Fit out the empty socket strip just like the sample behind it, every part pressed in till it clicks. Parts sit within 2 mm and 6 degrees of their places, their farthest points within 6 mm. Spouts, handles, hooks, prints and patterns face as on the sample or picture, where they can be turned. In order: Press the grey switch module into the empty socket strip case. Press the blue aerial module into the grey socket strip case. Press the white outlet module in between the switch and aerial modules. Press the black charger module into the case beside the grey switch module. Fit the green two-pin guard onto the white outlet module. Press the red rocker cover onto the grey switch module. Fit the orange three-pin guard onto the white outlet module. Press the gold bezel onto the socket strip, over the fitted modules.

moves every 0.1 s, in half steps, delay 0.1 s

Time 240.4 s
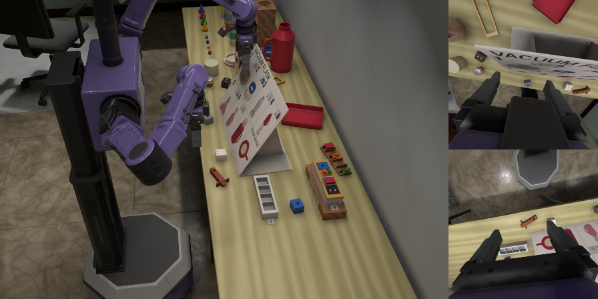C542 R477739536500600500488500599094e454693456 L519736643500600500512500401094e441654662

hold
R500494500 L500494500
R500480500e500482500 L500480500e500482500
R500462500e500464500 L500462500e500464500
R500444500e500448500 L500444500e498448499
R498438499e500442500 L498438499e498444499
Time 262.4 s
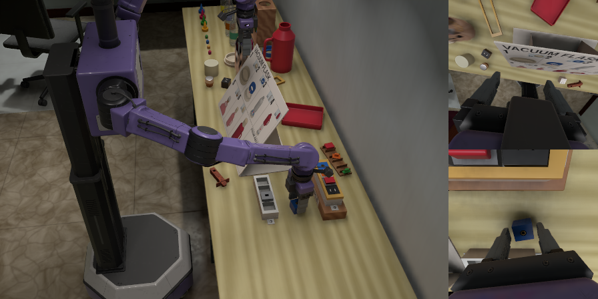C542 R561790506500600500531500405055e486704484 L519720643500600500512500401094e442638662

R500500500500500500460
R500500500500500500490
R500500500500500500490
R500500500500500500490
R500492500500504500500
R500480500500510500500
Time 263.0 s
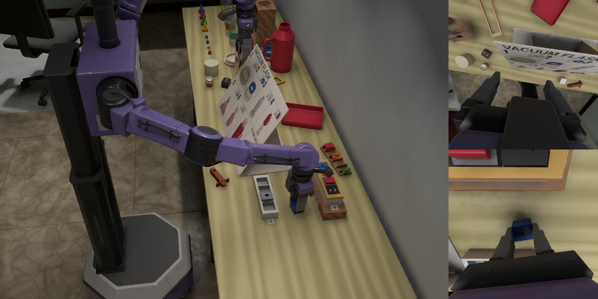C542 R561790506500600500531500405038e486704484 L519720643500600500512500401094e442638662

R499466502500520500500
R496460502500530500500
R495456504500540500500
R493454508500546500500
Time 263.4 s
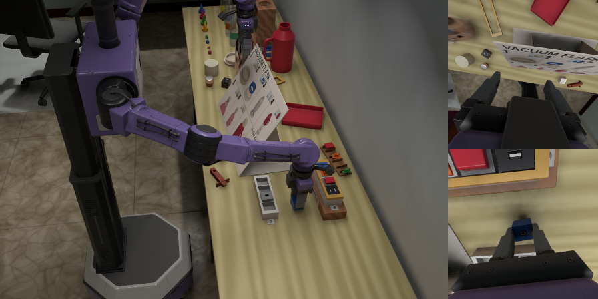C542 R561784506500600500516500401038e485701482 L519720643500600500512500401094e442638662

R490456513500550500500
R486458515500550500500
R483462520500550500500
R478466524500550500500
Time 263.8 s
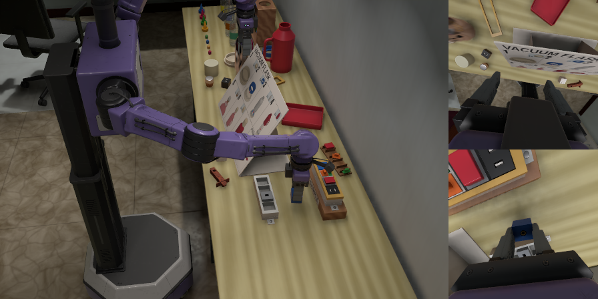C542 R559777509500600500488500401038e484697480 L519720643500600500512500401094e442638662

R476470528500550500500
R472476530499550502500
R471480532499550502500
R469484532502552501500
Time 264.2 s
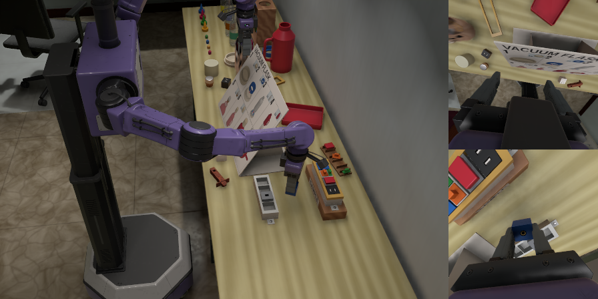C542 R555772513500600499461499408038e483694478 L519720643500600500512500401094e442638662

R468490534502552501500
R466494533500552500500
R466496533500550500500
R466498533500550500500
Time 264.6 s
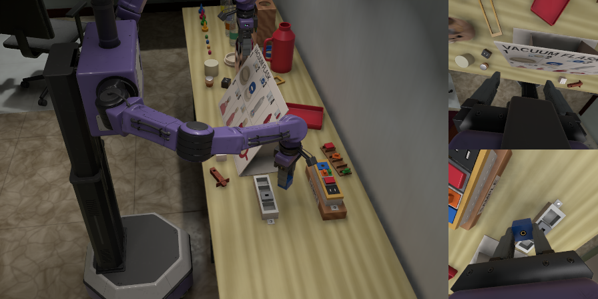C542 R550771518500600500439500421038e481694476 L519720643500600500512500401094e442638662

R464500532500550500500
R464502532500550500500e491510488
R462504531500552500500e493512489
R464504529502552501500e495508492
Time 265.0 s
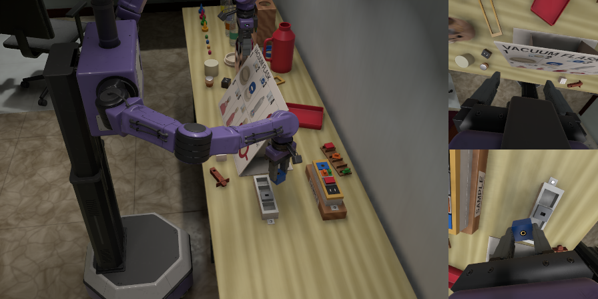C542 R544771524500600500417500444038e480694474 L519720643500600500512500401094e442638662

R464506529502550501500e494506491
R464508529502550501500
R464512529500548500500
R465520528499546502500
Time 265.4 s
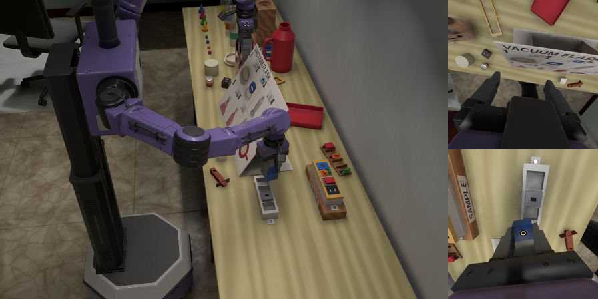C542 R538773529500600500405500470038e479696473 L519720643500600500512500401094e442638662

R470528522500538500500
R479538515500524500500
R489536507500512500500
R496526502
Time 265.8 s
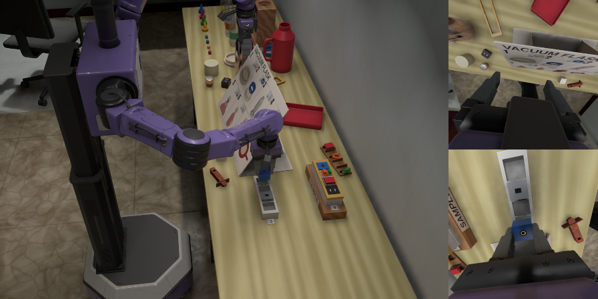C542 R534778532500600500401500486038e479698473 L519720643500600500512500401094e442638662

R497514501
hold
hold
R500500500
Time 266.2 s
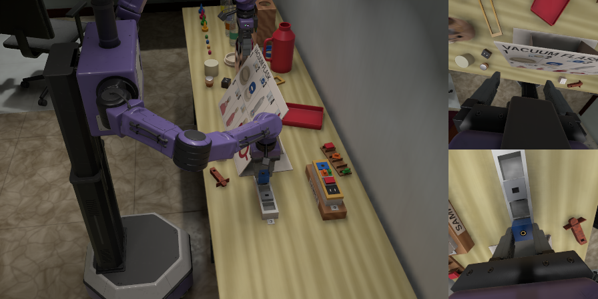C542 R534780532499600500401500487038e479699473 L519720643500600500512500401094e442638662

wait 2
R500502500
R500506500500502500500
R500516500
R500526500
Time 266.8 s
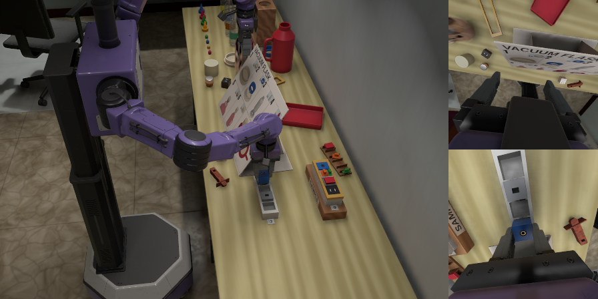C542 R534780532499600500401499488038e479699473 L519720643500600500512500401094e442638662

R499536502
R500538500
R500528500501500498500
R500520500
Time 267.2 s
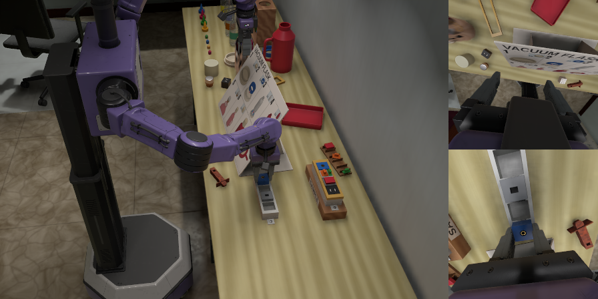C542 R534786532500600500401500488038e480701474 L519720643500600500512500401094e442638662

hold
R500512500500500500510
R500510500501500503507
R503500499
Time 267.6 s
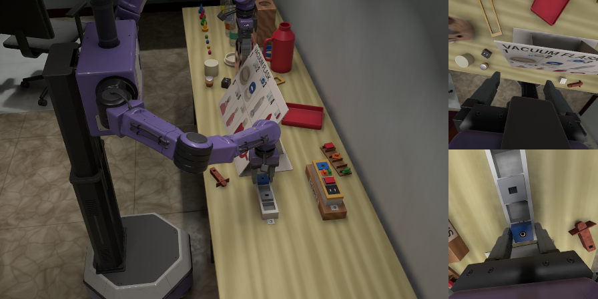C542 R534787532500600500401500488045e480702474 L519720643500600500512500401094e442638662

R500478500500500500500
R498460499
R498458499
R500470500
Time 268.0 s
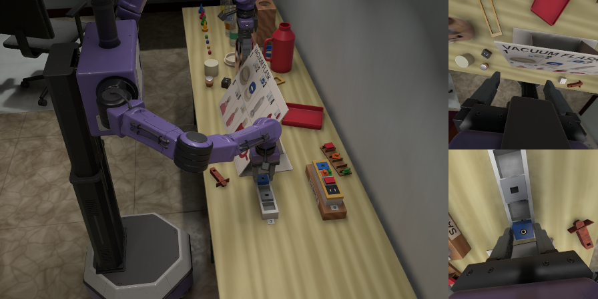C542 R534783532500600500401500488045e480700473 L519720643500600500512500401094e442638662

hold
R500494500
hold
R498498499500500500468
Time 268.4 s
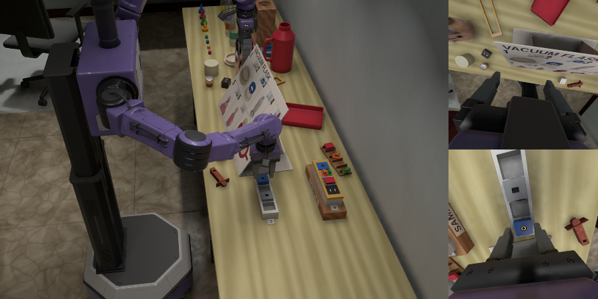C542 R534781532500600500401500488045e479699473 L519720643500600500512500401094e442638662

R500500500
hold
hold
hold
R500508500
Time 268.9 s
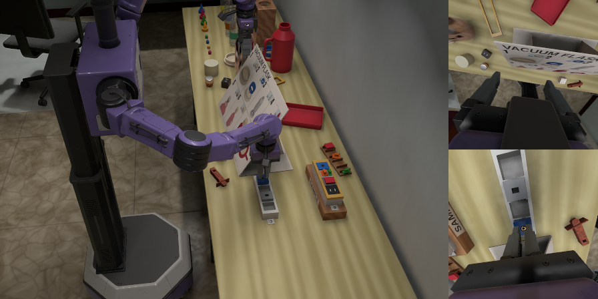C542 R534781532500600500401500488013e479699473 L519720643500600500512500401094e442638662

R498516499
R498530499
R500540500
R500542500
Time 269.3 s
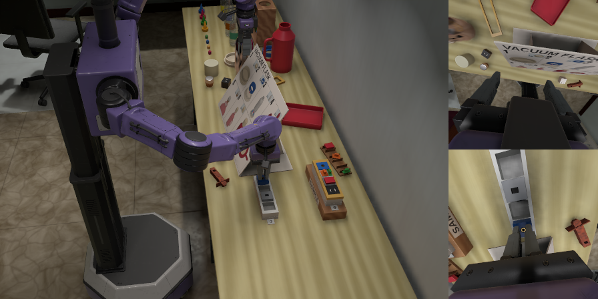C542 R534784532500600500401500488013e480700474 L519720643500600500512500401094e442638662

R500544500
R500542500
R500544500
hold
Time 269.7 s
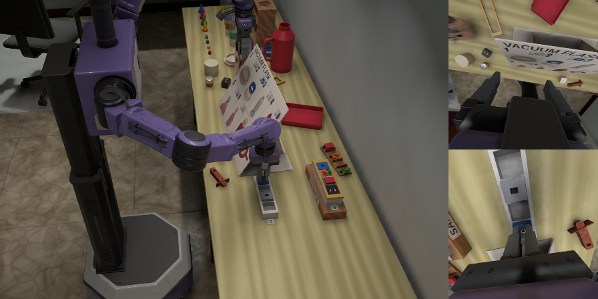C542 R534785532501600500401501488012e480701474 L518719643501600500512500401094e442638662

hold
hold
R500522500 L500520512500504500461
R498502499 L490538524500508500500
R493480500 L476564547499514502500
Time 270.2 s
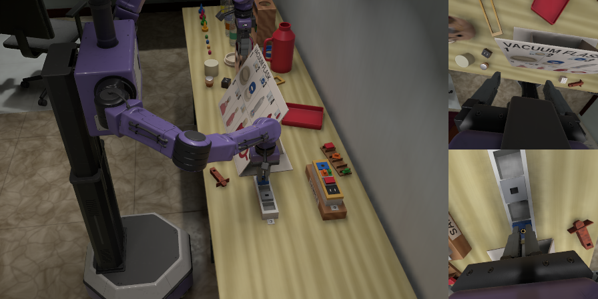C542 R534785532500600500401500488013e480701475 L517721644501600500511500401077e442638662

R481460500 L462582563499518502500
R448444501 L452596576500522500500
R408442505 L449602581500524500500e490528566
R380458514 L454606584500526500500e496536568
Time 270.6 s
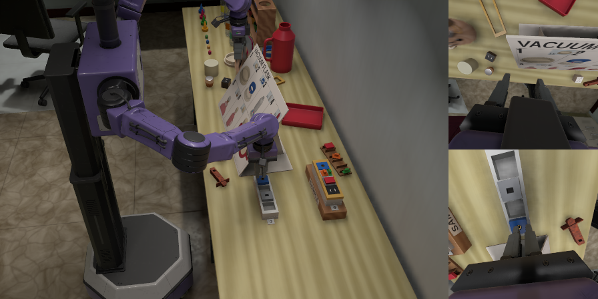C542 R529779532500600500401500488013e478698472 L512734654500600500501500400055e439640669

R369474528500498500540 L460608586500526500500e499542567
R375490553499498502540 L468610588502526501500e504548563
R385500578499498502540 L475610592501524498500
R405508604499498502512 L478612594500524500500
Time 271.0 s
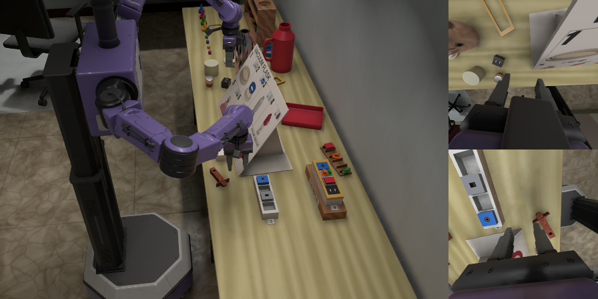C542 R507775539500600500401500487053e473696466 L505754670500600500485500401055e439649683

R428512622e566518573 L484612596500524500500
R454520634 L490612594500524500500
R477524634 L495610586503524499500
R491532611 L498598569503518499500
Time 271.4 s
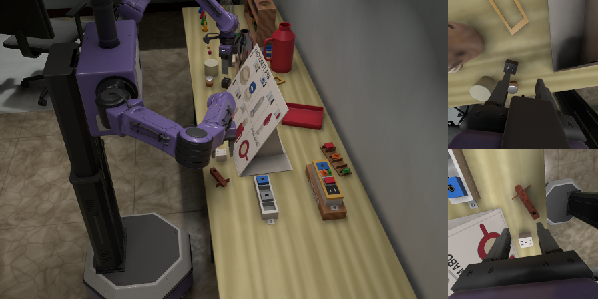C542 R497777559500600499401500486054e484699480 L503772685500600499471499404055e441661692

R499536583 L499582548501512498500
R500530547 L499552525
R501520522 L499526509
R501508505 L502508501
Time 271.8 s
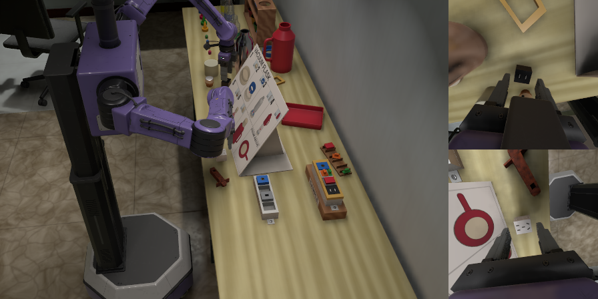C542 R497782570500600499401500486054e489703490 L503783691500600499466499406055e444668694

hold
L500500500
hold
hold
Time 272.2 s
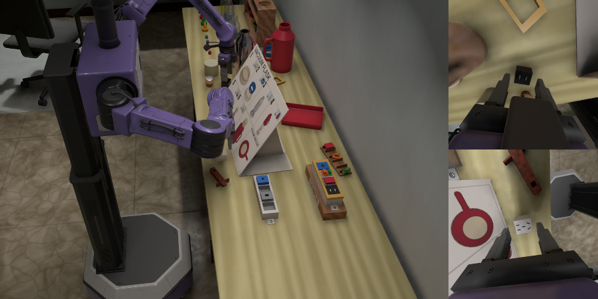C542 R497783570500600500401500486054e489703490 L503783691500600500466500406055e444668694

hold
R498516499500498500500
R498532499
R498542499
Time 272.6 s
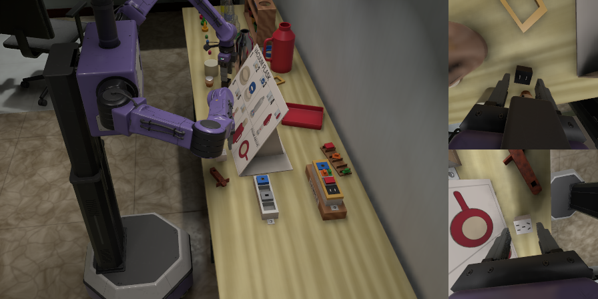C542 R497785570500600500401500486054e489704490 L503783691500600500466500406055e444668694

R500538500
R500526500
hold
hold
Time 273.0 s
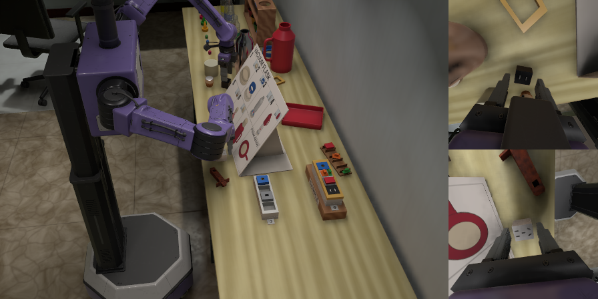C542 R497789570500600500401500486054e489706491 L503783691500600500466500406055e444668694

hold
hold
R500500500500498500460
R500500500500498500460
R500500500500500500462
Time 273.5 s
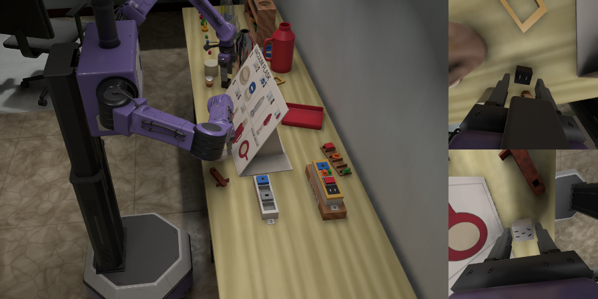C542 R497790570500600500401500485038e489707491 L503783691500600500466500406055e444668694

hold
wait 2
R499490497
R499472497
R503448483
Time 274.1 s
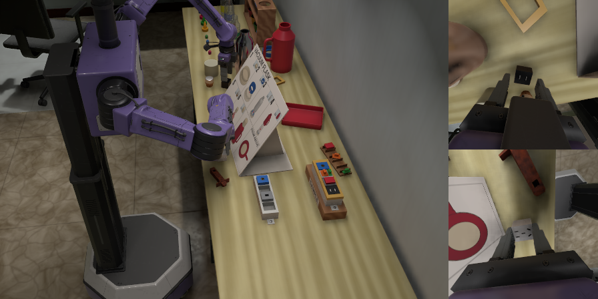C542 R497788569500600500401500485038e489706491 L503783691500600500466500406055e444668694

R507426457
R514420427
R523428400
R537446382500502500500
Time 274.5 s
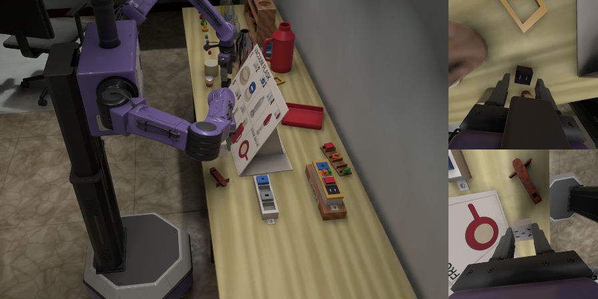C542 R499778562500600500401500485038e486701484 L503783691500600500466500406055e444668694

R551462374
R567474374
R581484381
R596492392
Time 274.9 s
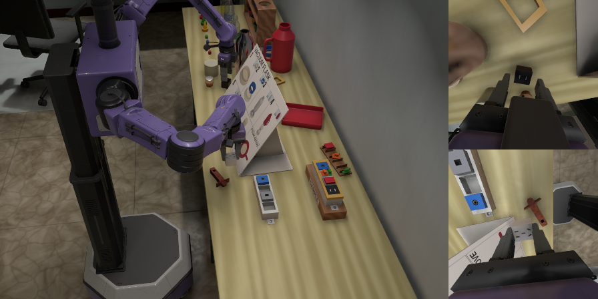C542 R507771543500600501401500486038e476696469 L503783691500600500466500406055e444668694

R606498403
R614504417500502500500
R612514430
R593524451
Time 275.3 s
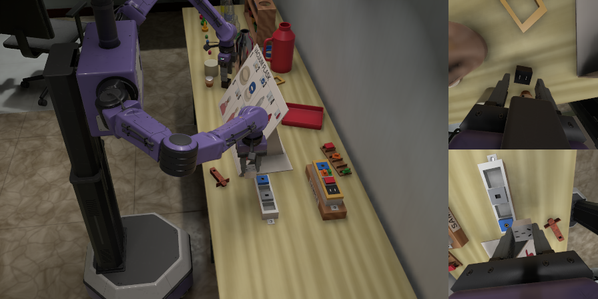C542 R524771527499600501401500487038e472695465 L503783691500600500466500406055e444668694

R563536470
R534534486
R512526496
hold
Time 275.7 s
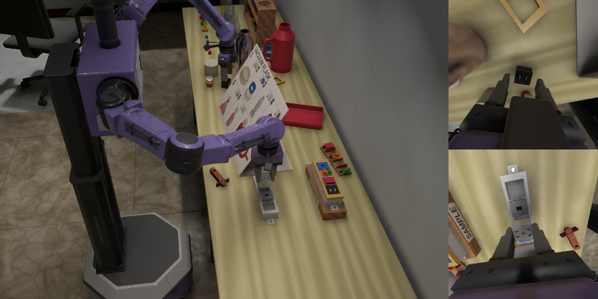C542 R535777522500600501401500487038e475697468 L503783691500600500466500406055e444668694

hold
hold
hold
R500504500498500499500
R500508500
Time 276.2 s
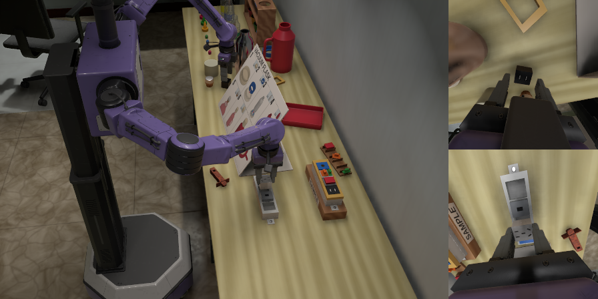C542 R535777522500600500401500487038e475697468 L503783691500600500466500406055e444668694

R497518501 L500500500
R498526499
R500532500
R500534500500502500500
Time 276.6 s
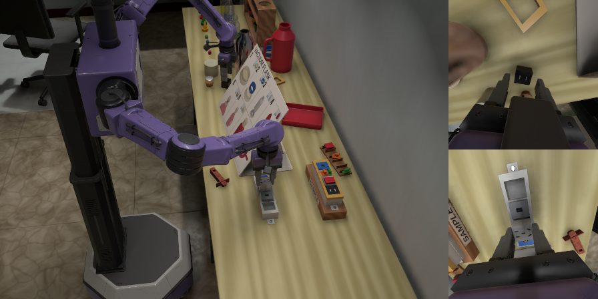C542 R535780522500600500401500487038e476698469 L503783691500600500466500406055e444668694

R500536500
R500536500
R497528501
hold
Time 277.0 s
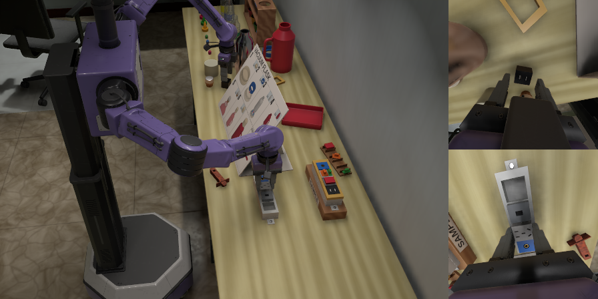C542 R535785522500600500401500488038e476700470 L503783691500600500466500406055e444668694

hold
R497512501499500502510
R497510501499500502507
hold
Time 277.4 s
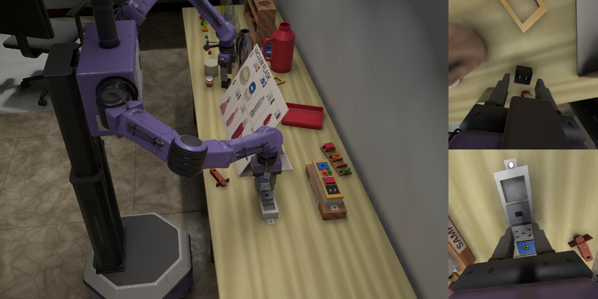C542 R534787522500600499401500488045e477701470 L503783691500600500466500406055e444668694

hold
R502496501
R502480501
R500462500
R500460500
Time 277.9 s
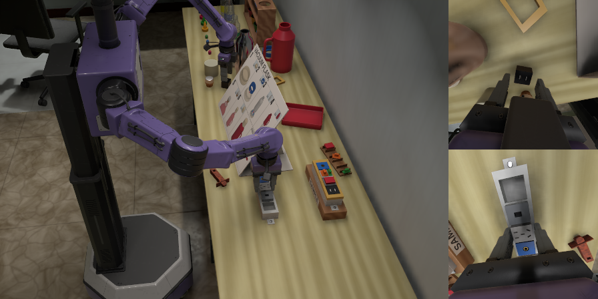C542 R535786522500600499401500488045e477700470 L503783691500600500466500406055e444668694

R498470499
R500484500
hold
hold
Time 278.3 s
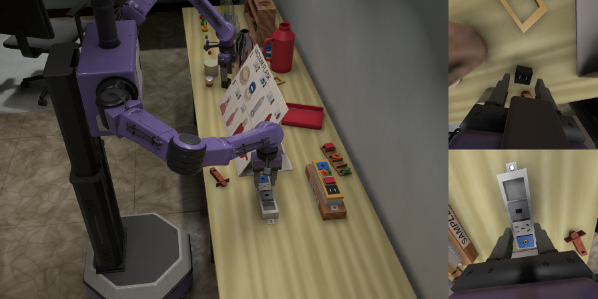C542 R534781522500600499401500488045e476698469 L503783691500600500466500406055e444668694

hold
R500500500500500500468
hold
hold
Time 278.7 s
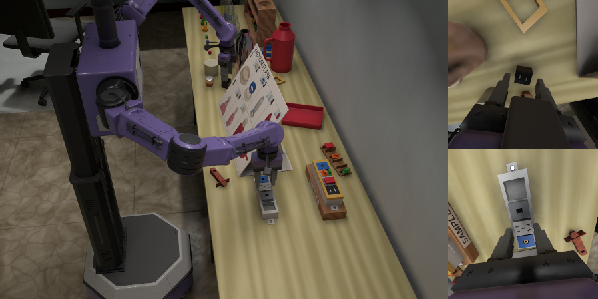C542 R535781522500600499401500488027e476698469 L503783691500600500466500406055e444668694

hold
R498504499
R498510499
R498522499
R500536500
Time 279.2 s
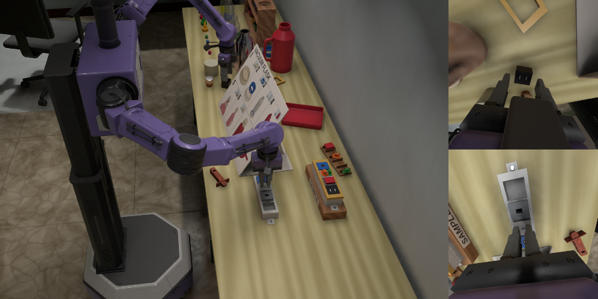C542 R534782522500600499401500488013e476699469 L503783691500600500466500406055e444668694

R500544500
R500544500
R500546500
hold
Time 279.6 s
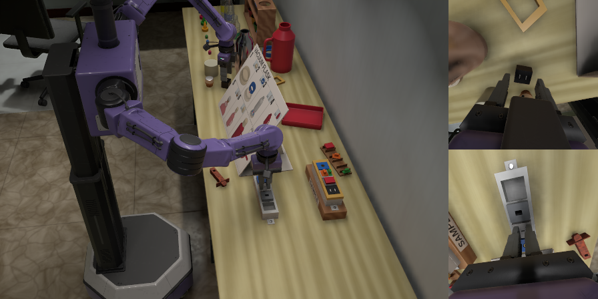C542 R534784522501600499401501488013e477700470 L502783691501600500466500406055e444668694

hold
hold
hold
hold
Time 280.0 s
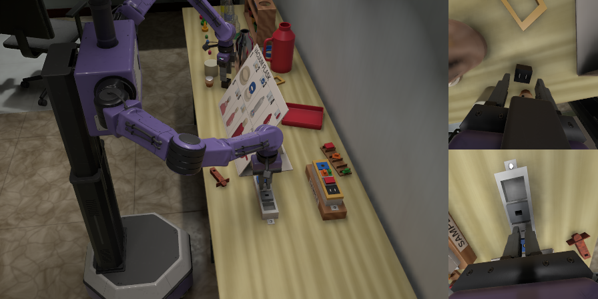C542 R535784522500600500401500488013e477700470 L502783691501600500466500406055e445668694

R500524500
R500506500 L508506498
R500502500 L508518498501502503500
L504532500e515520502
Re497506498 L502538501e518524501
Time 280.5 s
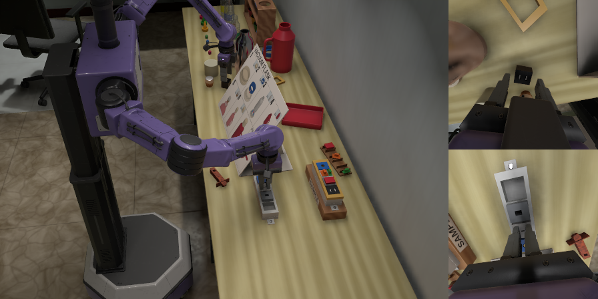C542 R534784522500600499401500488012e477700470 L503784691500600500466500406055e445669694

R500502500 L500538500e518524501
L501526498e512516500
L501514498
hold
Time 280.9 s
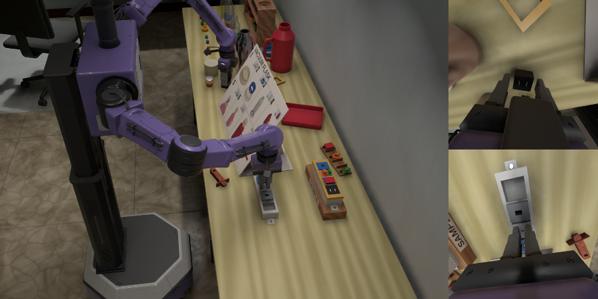C542 R535784522500600499401500488013e476700469 L503790691499600500466500406055e447672694

hold
hold
R497484498 L500500500500500500460
R487466494 L500500500500500500460
